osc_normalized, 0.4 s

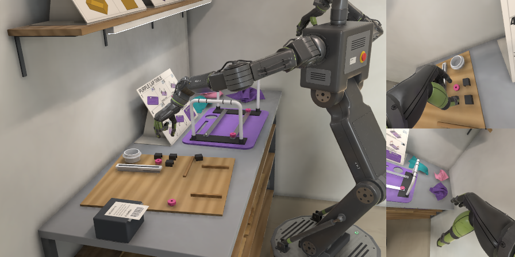R 353 -344 411, -1 0 -100, 100 -1 -1, 96, tips 15 -12 123, 21 106 124, 4 106 125, -13 107 122, -28 104 102. L 442 583 124, -3 0 -100, -56 -83 2, 25, tips 15 -19 125, 15 -74 125, 6 -44 74, -10 -40 66, -21 -40 59. Base. Camera -748 1549 742, 68 -64 -36, -70 -71 -5

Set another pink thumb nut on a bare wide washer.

[0.002, 0.004, 0.000, 0.000, 0.000, 0.000, -1.00, 0.000, 0.000, 0.000, 0.000, 0.000, 0.000, 0.000, 0.000, 0.000, 0.000, 0.000, 0.000, 0.000, 0.000, 0.000, -0.014, 0.284, -0.325, -0.008, -0.043, 0.206, 0.49, 0.000, 0.000, 0.000, 0.000, 0.000, 0.000, 0.000, 0.000, 0.000, 0.000, 0.000, 0.000, 0.000, 0.000, 0.000, 0.000, 0.000, 0.000]
